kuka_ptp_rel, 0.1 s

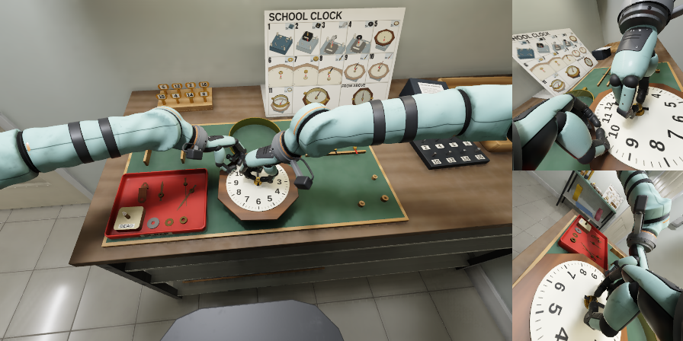R joints 88 56 -88 116 85 -42 27, 439 -41 74, 0 1 -100, 36 93 0, 3, tips 14 27 91, 16 48 91, 6 38 53. L joints 76 49 -77 97 106 -39 29, 483 5 64, -34 -36 -87, -71 70 -1, 0, tips 15 -31 90, 15 -48 92, 5 -37 62. Torso joints 226. Base. Head -5 46. Camera 148 -7 519, 58 -6 -81, -8 -100 1

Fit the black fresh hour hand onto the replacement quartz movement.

R: PTP_REL {A1 0.03, A2 0.03, A3 0.03, A4 0.08, A5 -0.23, A6 -0.10, A7 0.58}
R: GRIP(4.3)
R: SET_thumb({thumb_x -0.4, thumb_y -1.5, thumb_z 0.5})
R: SET_index({index_x 0.0, index_y 1.5, index_z 0.5})
L: GRIP(0.1)
